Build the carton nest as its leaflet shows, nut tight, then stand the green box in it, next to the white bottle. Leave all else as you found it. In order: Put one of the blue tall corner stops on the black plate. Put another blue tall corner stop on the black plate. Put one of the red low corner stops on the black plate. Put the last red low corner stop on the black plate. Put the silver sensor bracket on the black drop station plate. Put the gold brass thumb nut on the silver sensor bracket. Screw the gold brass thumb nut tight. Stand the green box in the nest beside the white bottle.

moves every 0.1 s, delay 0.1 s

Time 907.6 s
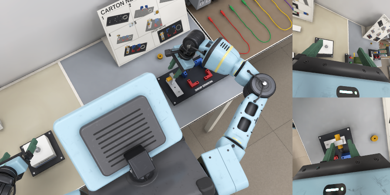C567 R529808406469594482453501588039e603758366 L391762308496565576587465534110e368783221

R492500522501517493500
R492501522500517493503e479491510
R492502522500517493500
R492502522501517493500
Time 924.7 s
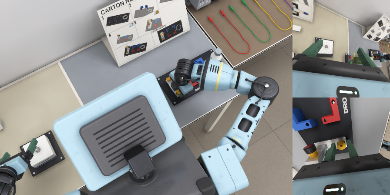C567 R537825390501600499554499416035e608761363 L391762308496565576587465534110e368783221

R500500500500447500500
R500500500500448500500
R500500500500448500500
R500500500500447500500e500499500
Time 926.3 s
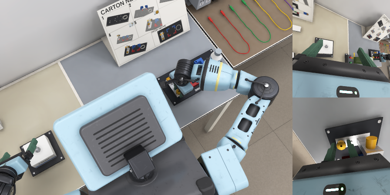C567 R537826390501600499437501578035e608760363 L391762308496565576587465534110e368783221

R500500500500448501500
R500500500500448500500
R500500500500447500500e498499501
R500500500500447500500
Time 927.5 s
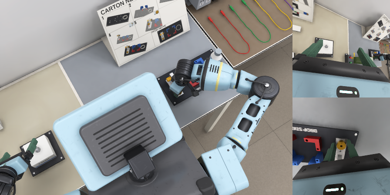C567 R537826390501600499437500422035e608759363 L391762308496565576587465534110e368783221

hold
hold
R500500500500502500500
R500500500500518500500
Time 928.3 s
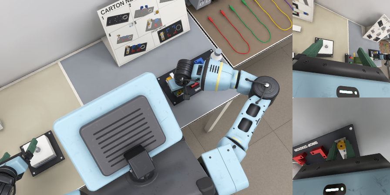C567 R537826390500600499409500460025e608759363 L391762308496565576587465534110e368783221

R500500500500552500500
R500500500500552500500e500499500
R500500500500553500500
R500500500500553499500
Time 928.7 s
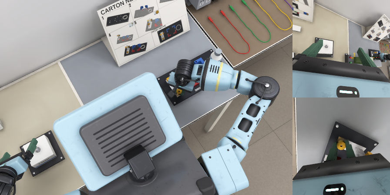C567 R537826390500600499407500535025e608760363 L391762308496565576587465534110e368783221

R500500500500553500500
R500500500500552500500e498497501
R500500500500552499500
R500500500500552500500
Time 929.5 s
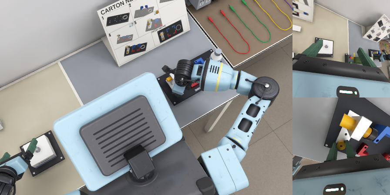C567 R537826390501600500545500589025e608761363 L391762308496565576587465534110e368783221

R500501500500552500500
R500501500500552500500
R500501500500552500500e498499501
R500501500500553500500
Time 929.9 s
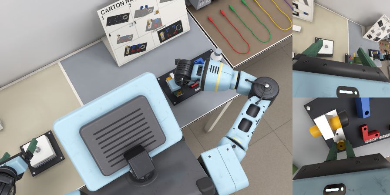C567 R537826390501600500591500541025e608761363 L391762308496565576587465534110e368783221

R500501500500553500500
R500501500500552500500
R500501500500552500500e498500501
R500501500500553500500
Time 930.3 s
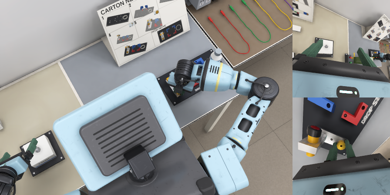C567 R537826390501600500590499456025e608761363 L391762308496565576587465534110e368783221

R500501500500553500500
R500501500500552500500e498499501
R500501500500551500500
R500501500499535500500
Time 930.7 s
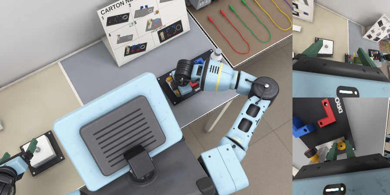C567 R537826390501600500532499405025e608761363 L391762308496565576587465534110e368783221

R500501500499514500500
hold
hold
R500501500500500500510
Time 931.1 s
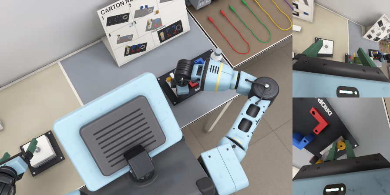C567 R537826390501600499511499401025e608761363 L391762308496565576587465534110e368783221

hold
R500500500
hold
R500499500499492500500
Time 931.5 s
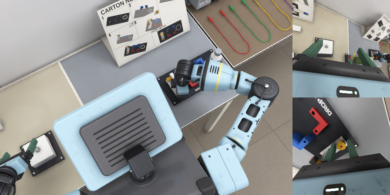C567 R537826390501600499510499401035e608761363 L391762308496565576587465534110e368783221

R500500500499472500500
R500500500500455500500
R500500500500448500500e501496500
R500500500500447500500
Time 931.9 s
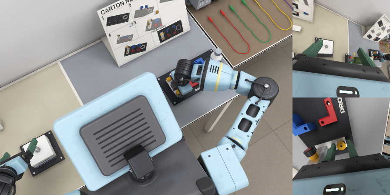C567 R537826390501600499554499416035e608761363 L391762308496565576587465534110e368783221

R499499500500447500500
R500500500500448501500
R500500500500448501500e501499499
R500500500500448500500
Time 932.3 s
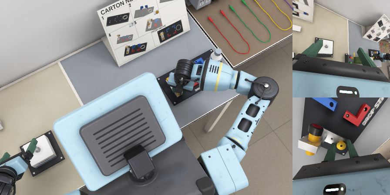C567 R537826390501600499595499470035e608761363 L391762308496565576587465534110e368783221

R500500500500447500500
R500501500500447500500e500499500
R500500500500448501500
R500499500500448501500
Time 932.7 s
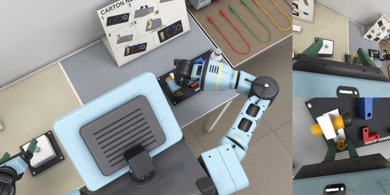C567 R537826390501600499584500555035e608760363 L391762308496565576587465534110e368783221

R500500500500448500500e500499500
R500500500500448500500
R500500500500448500500
R501500500500447500500e500499500
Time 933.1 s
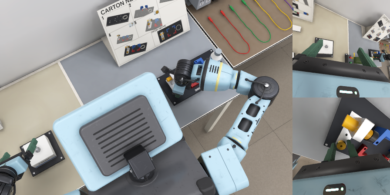C567 R537826390501600499530500595035e608760363 L391762308496565576587465534110e368783221

R500500500500447500500
R500500500500448500500
R500500500500448500500e500498500
R500500500499448500500
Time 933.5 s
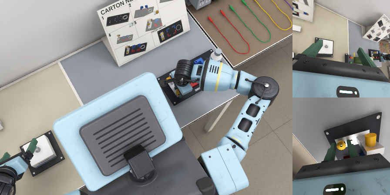C567 R537826390501600500454501589035e608760363 L391762308496565576587465534110e368783221

R500499500499447500500
R500500500500447501500
R500500500500448501500e500498500
R500500500500448500500
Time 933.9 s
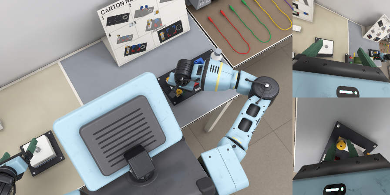C567 R537826390500600499402500520035e608760363 L391762308496565576587465534110e368783221

R500499500500448500500
R500500500500447500500
R500500500500447500500e498498501
R500500500500456500500
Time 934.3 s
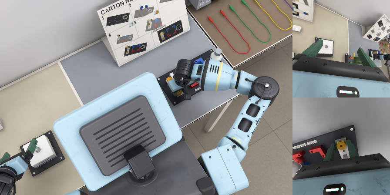C567 R537826390501600499416500445035e608760363 L391762308496565576587465534110e368783221

R500500500500476500500
hold
hold
R500500500500500500465
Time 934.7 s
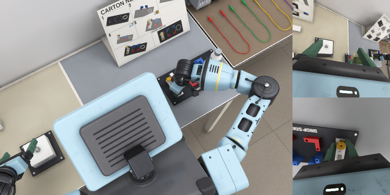C567 R537826390501600499437500422035e608759363 L391762308496565576587465534110e368783221

hold
hold
hold
R500500500500509500500
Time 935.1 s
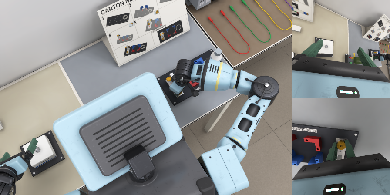C567 R537826390501600499437500422025e608759363 L391762308496565576587465534110e368783221

R500500500500529500500
R500500500500545500500e500499500
R500500500500551500500
R500500500500552500500
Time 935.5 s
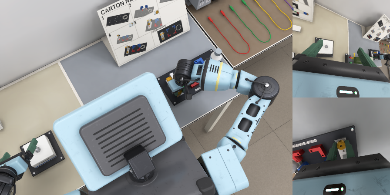C567 R537826390501600499409500459025e608759363 L391762308496565576587465534110e368783221

R500500500500553500500e500499500
R500500500500553500500
R500500500500552499500
R500500500500552499500
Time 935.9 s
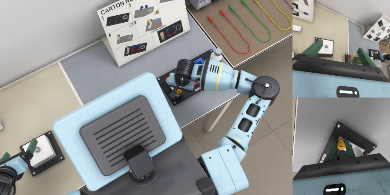C567 R537826390500600499407500536025e608759363 L391762308496565576587465534110e368783221

R500500500500553499500e498499501
R500500500500553499500
R500500500500552499500
R500500500500552500500
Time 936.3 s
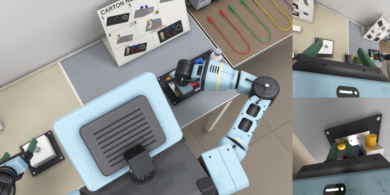C567 R537826390500600500459501591025e608760363 L391762308496565576587465534110e368783221

R500500500500553500500e498500501
R500500500500553500500
R500500500500552500500
R500500500500552500500e498499501
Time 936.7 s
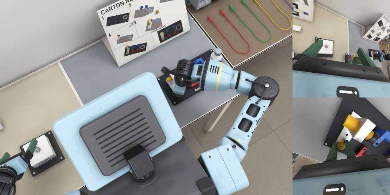C567 R537826390500600500536500593025e608760363 L391762308496565576587465534110e368783221

R500500500500552499500
R500500500500553500500
R500500500500553500500e500501500
R500500500500552500500
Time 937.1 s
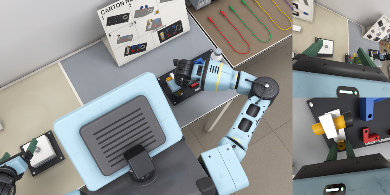C567 R537826390501600500591500540025e608761363 L391762308496565576587465534110e368783221

R500500500500552500500
R500500500500553500500e498500501
R500500500500553500500
R500500500500552500500
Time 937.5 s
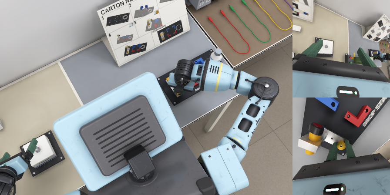C567 R537826390501600500593499464025e608761363 L391762308496565576587465534110e368783221

R500500500500552500500e498500501
R500500500500552500500
R500500500500553500500
R500500500500545500500e498499501
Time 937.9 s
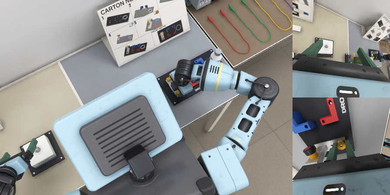C567 R537826390501600500541499409025e608761363 L391762308496565576587465534110e368783221

R500500500499524500500
hold
hold
R500500500500500500510
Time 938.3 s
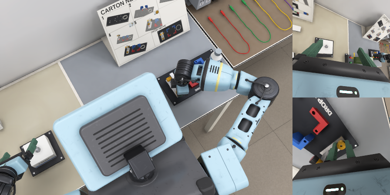C567 R537826390501600499511499401025e608761363 L391762308496565576587465534110e368783221

hold
hold
hold
R500500500499499500500
R500500500499482500500
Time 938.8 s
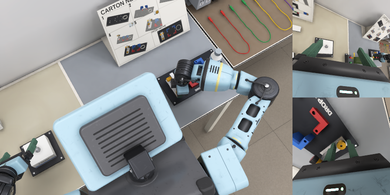C567 R537826390501600500510500401035e608761363 L391762308496565576587465534110e368783221

R500501500500461500500
R500500500500451500500
R500500500500448500500e498498501
R500500500500447500500
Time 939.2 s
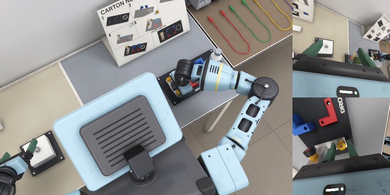C567 R537826390501600499554499416035e608761363 L391762308496565576587465534110e368783221

R500500500500447500500
R500500500500448500500e501497500
R500500500500448501500
R500500500500448501500
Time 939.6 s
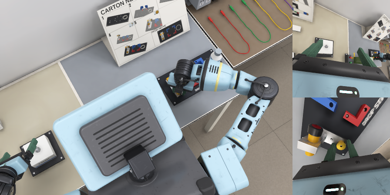C567 R537826390501600499598498479035e608760363 L391762308496565576587465534110e368783221

R500500500500448500500
R500500500500448500500e500497500
R500500500500447500500
R500499500500447500500
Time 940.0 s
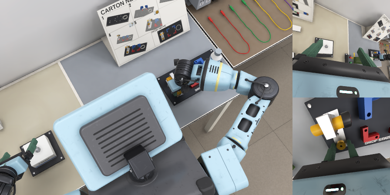C567 R537826390501600499589499546035e608760363 L391762308496565576587465534110e368783221

R500500500500448500500
R500500500500448501500
R500500500500448501500e499498500
R500500500500448500500
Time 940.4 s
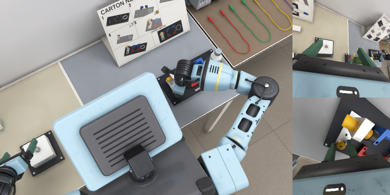C567 R537826390501600500521500598035e608761363 L391762308496565576587465534110e368783221

R500500500500447500500
R500501500499447500500
R500500500500448500500e498498501
R500500500500448500500
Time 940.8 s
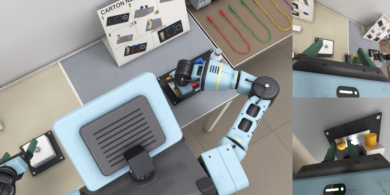C567 R537826390500600499445501584035e608760363 L391762308496565576587465534110e368783221

R500500500500447500500
R500500500500448500500
R500500500500448500500e501496500
R500500500500447500500
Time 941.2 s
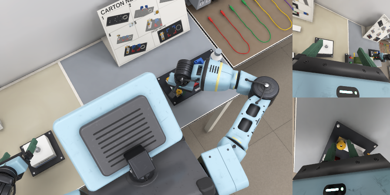C567 R537826390501600499402501521035e608760363 L391762308496565576587465534110e368783221

R500499500500447500500
R500500500499448500500
R500500500499449500500
R500500500500465500500e500497500
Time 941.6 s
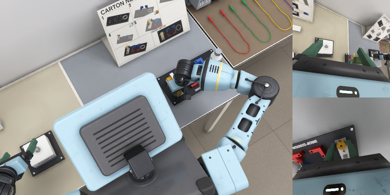C567 R537826390501600499416500445035e608760363 L391762308496565576587465534110e368783221

R500500500500486500500
hold
R500501500500500500465
hold
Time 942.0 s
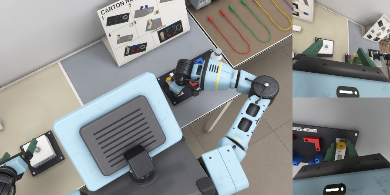C567 R537826390501600499437500422035e608759363 L391762308496565576587465534110e368783221

hold
hold
R500500500500502500500
R500500500500518500500
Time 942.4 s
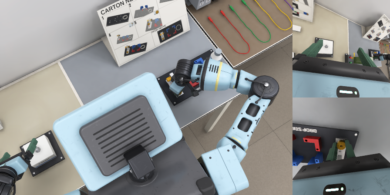C567 R537826390501600499437500422025e608759363 L391762308496565576587465534110e368783221

R500500500500538500500
R500500500500550500500
R500500500500552500500e500498500
R500500500500552499500
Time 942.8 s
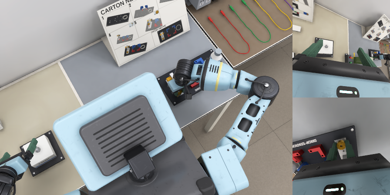C567 R537826390500600499409500460025e608760363 L391762308496565576587465534110e368783221

R500500500500552499500
R500500500500553499500
R500500500500553499500
R500500500500553499500e498498501
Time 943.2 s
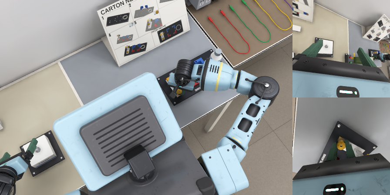C567 R537826390500600499407500536025e608760363 L391762308496565576587465534110e368783221

R500500500500552499500
R500500500500552499500
R500500500500552499500
R500500500500553499500e499499501
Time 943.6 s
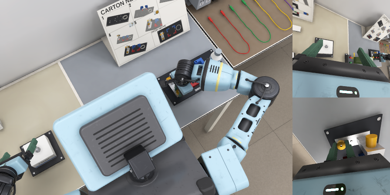C567 R537826390500600499459501591025e608760363 L391762308496565576587465534110e368783221

R500500500500553499500
R500500500500552499500
R500500500500552500500
R500500500500553500500e500499500
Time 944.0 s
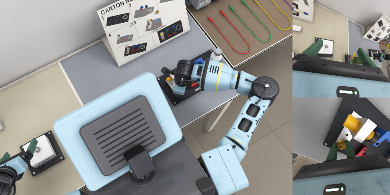C567 R537826390501600500536500593025e608760363 L391762308496565576587465534110e368783221

R500500500500553500500
R500500500500552500500
R500500500500552499500e499499501
R500500500500553499500
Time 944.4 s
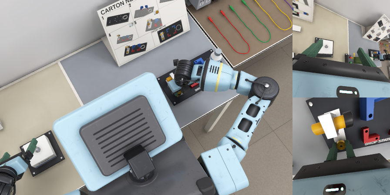C567 R537826390501600500591500541025e608761363 L391762308496565576587465534110e368783221

R500500500500553499500
R500500500500552499500
R500500500500552499500e499498501
R500500500500553499500
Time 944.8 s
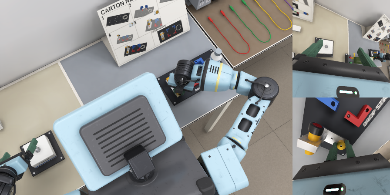C567 R537826390501600500593499464025e608761363 L391762308496565576587465534110e368783221

R500500500500553499500
R500500500500552500500
R500500500500551500500e500499500
R500500500499535500500
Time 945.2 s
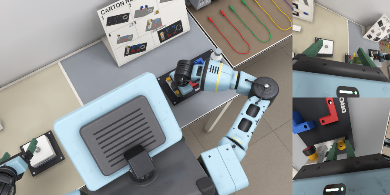C567 R537826390501600500541499409025e608761363 L391762308496565576587465534110e368783221

R500500500499514500500
hold
hold
R500500500499500500510
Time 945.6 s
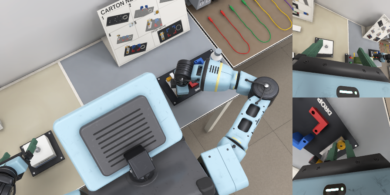C567 R537826390501600499511499401025e608761363 L391762308496565576587465534110e368783221

hold
hold
R500500500500500500500
R500500500500492500500
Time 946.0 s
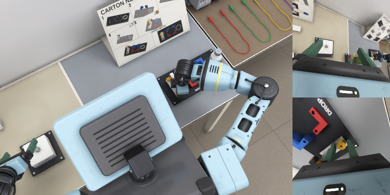C567 R537826390501600499510499401035e608761363 L391762308496565576587465534110e368783221

R500500500500472500500
R500500500500455500500
R499500499500448500500e498499501
R500500500500447500500
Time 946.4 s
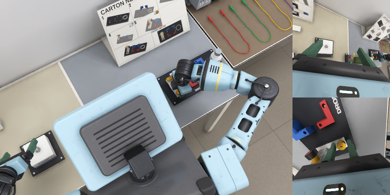C567 R537826390501600499546499411035e608761363 L391762308496565576587465534110e368783221

R500500500500447500500
R500500500500448500500e500499500
R499500500500448501500
R499500500500448501500
